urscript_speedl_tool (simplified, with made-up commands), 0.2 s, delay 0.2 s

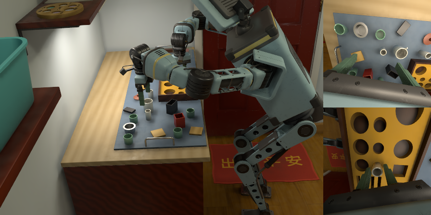R 44 869 1784, 0 100 1, -97 0 -26, 36. L -131 776 1397, 0 100 1, 18 -1 98, 110. Base. Camera 931, -4 52 86, 100 7 0

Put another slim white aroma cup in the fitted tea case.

right: speedl(in_tool([-0.007, 0.000, -0.035, 0.00, 0.00, 0.00]), a=5)
right: rq_move(158)
left: speedl(in_tool([0.007, 0.040, 0.005, 0.00, 0.00, 0.00]), a=5)
left: rq_move(93)
set_base([0.000, 0.000, 0.00])
